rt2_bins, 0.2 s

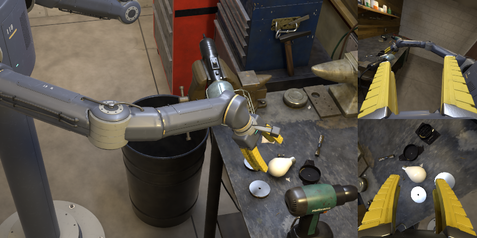R 888 -181 97, 56 11 -82, -39 -84 -38, 80. L 373 252 466, 40 -91 -7, -82 -40 41, 110. Camera 722 -1293 1279, -7 72 -69, 99 11 2

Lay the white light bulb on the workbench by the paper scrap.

0 118 126 160 129 128 128 60 128 128 128 128 128 128 0
